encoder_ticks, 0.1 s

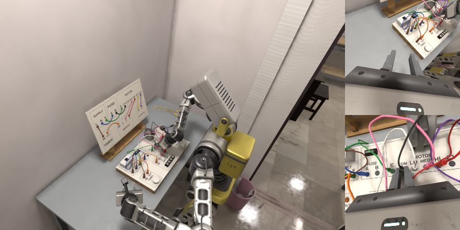R joints 86 15 -116 118 35 -81 114, 407 -11 901, 62 5 -78, 8 -100 -1, 11. L joints 92 119 -101 117 130 -56 -69, 309 397 1019, 48 -58 -66, -77 -64 0, 36. Torso joints 453. Base. Camera -45 828 1960, 31 -71 -63, -86 -49 12
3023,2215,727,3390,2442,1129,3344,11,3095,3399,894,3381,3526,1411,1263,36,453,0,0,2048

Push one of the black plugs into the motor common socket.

3011,2215,719,3380,2438,1139,3342,0,3094,3397,895,3381,3525,1411,1265,36,453,0,0,2048
